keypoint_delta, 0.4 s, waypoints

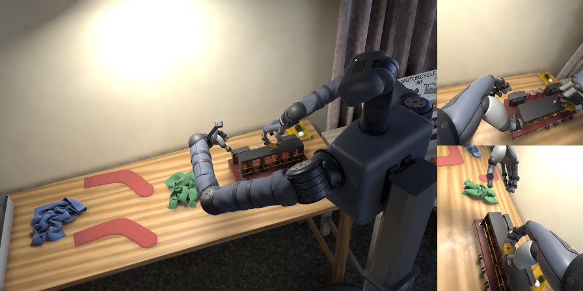R 103 1223 1381, 1 100 0, -84 1 54, 20, tips 15 30 124, 24 65 125, 6 65 125, -10 43 56, -22 42 51. L -85 1191 1369, 62 77 17, 26 0 -97, 70, tips 15 -4 124, 21 -89 125, 4 -89 126, -12 -90 122, -27 -91 108. Base. Camera 1455, -7 66 75, 99 11 0

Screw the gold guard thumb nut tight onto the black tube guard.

R494518536489501510511500490t502516495i499491497m500493497r500500500l500500500 L500500500t500500500i500500500m500500500r500500500l500500500 B500500500
